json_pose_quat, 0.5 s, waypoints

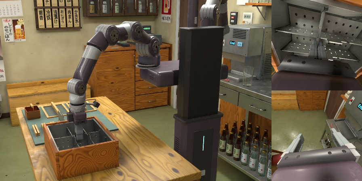R 370 -446 1181, 84 -22 -50, -11 -96 24, 94. L -152 626 900, 0 1 -100, -100 0 0, 6. Base. Camera -1387 914 1464, 88 -40 -28, -41 -91 0
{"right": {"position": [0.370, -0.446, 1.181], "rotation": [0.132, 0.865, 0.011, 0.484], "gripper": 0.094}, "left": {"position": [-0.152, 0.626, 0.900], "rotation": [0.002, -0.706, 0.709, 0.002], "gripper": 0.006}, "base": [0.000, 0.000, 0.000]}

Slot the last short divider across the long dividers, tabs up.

{"left": {"position": [-0.153, 0.626, 0.899], "rotation": [0.002, -0.706, 0.709, 0.003], "gripper": 0.026}}
